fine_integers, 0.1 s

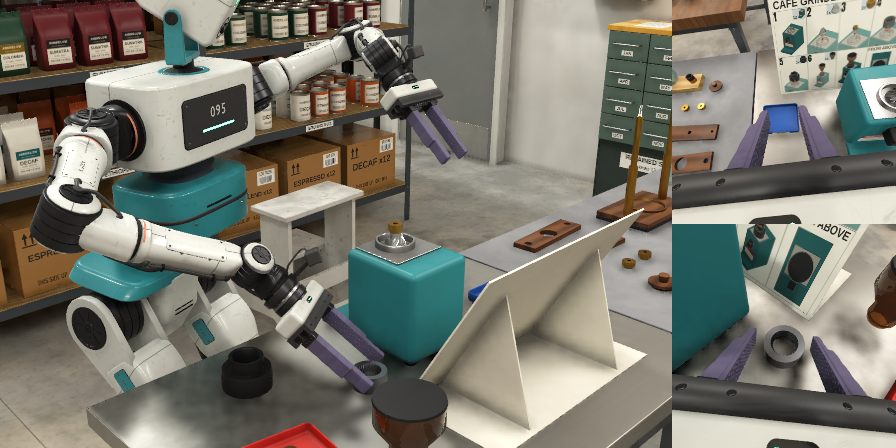R 597 -213 31, 73 21 -65, 27 -96 0, 82. L 559 210 287, 72 -19 -67, -26 -97 0, 44. Base. Camera 1128 -1237 729, -47 81 -36, 87 50 -1
59703,-21296,3064,-27256,-3774,-12596,8169,55945,20996,28651,27501,-3621,12264,4352,0,0,0

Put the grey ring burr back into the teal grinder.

59710,-21345,3069,-27273,-3761,-12595,4804,55957,21013,28666,27502,-3617,12266,4352,-8,1,-3
